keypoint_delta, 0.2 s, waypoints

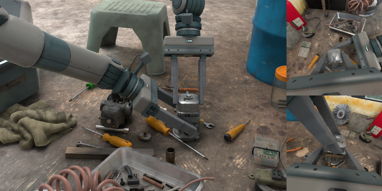R 127 546 824, 84 54 -1, -1 0 -100, 88. L 122 483 824, 0 83 -56, -100 1 1, 55. Camera 590, 0 50 87, 100 -1 0

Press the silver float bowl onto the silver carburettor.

R500500500500500492500501508 L500503500510501500491501500
